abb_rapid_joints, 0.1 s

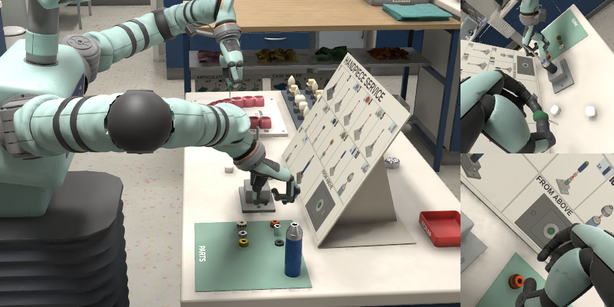R joints 107 73 -101 121 -140 67 -113, 521 -191 45, 0 2 -100, 100 0 0, 16, tips 14 20 90, 14 59 91, 5 37 62. L joints 84 71 -46 113 131 -84 18, 455 129 184, 0 0 -100, -34 94 0, 4, tips 15 -27 90, 16 -48 92, 5 -38 54. Torso joints 210. Base. Camera 367 -1280 642, 6 91 -40, 100 -6 0
T_ROB_R: MoveAbsJ [106.8,72.8,-101.1,120.9,-140.4,67.0,-112.8], vmax, fine, tool0;
T_ROB_R: g_MoveTo 15.6;
T_ROB_R: Set_thumb [13.6,19.8,90.2];
T_ROB_R: Set_index [14.1,59.1,90.7];
T_ROB_R: Set_middle [5.1,36.9,62.0];
T_ROB_L: MoveAbsJ [84.5,71.1,-46.1,113.3,131.3,-83.7,17.9], vmax, fine, tool0;
T_ROB_L: g_MoveTo 3.5;
T_ROB_L: Set_thumb [14.9,-26.8,90.1];
T_ROB_L: Set_index [15.7,-48.0,91.5];
T_ROB_L: Set_middle [5.4,-37.8,54.1];
Set_torso [209.7];
Set_base [0.0,0.0,0.0];

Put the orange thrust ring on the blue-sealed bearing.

T_ROB_R: MoveAbsJ [104.3,71.8,-102.2,120.1,-143.9,66.3,-111.3], vmax, fine, tool0;
T_ROB_R: g_MoveTo 15.1;
T_ROB_R: Set_thumb [13.6,20.8,90.2];
T_ROB_R: Set_index [14.1,57.1,90.7];
T_ROB_R: Set_middle [5.1,36.9,61.0];
T_ROB_L: MoveAbsJ [84.5,71.1,-46.1,113.4,131.3,-83.7,18.0], vmax, fine, tool0;
T_ROB_L: g_MoveTo 0.0;
T_ROB_L: Set_thumb [15.3,-29.9,89.1];
T_ROB_L: Set_index [16.0,-43.7,89.2];
T_ROB_L: Set_middle [5.4,-37.3,54.4];
